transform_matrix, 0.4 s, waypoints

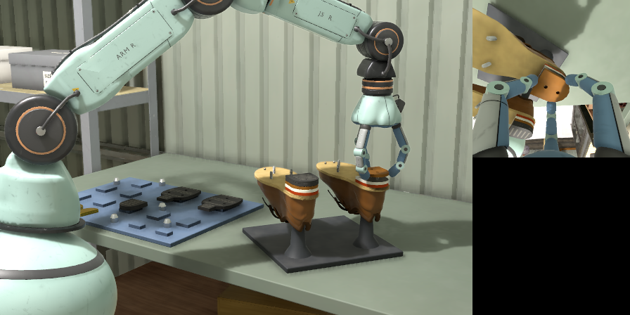R 451 -396 957, -1 0 -100, -56 -83 0, 51, tips 0 -32 146, 29 18 147, -30 18 146. Base. Camera -780 -982 1295, 78 59 -23, 60 -80 -1
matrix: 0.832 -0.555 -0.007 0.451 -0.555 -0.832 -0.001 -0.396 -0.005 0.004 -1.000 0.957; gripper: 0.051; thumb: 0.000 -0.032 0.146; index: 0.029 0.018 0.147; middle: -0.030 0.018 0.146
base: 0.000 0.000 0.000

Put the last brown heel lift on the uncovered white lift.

matrix: 0.832 -0.555 -0.006 0.451 -0.555 -0.832 -0.001 -0.396 -0.004 0.005 -1.000 0.949; gripper: 0.037; thumb: 0.000 -0.023 0.143; index: 0.015 0.011 0.142; middle: -0.017 0.011 0.142
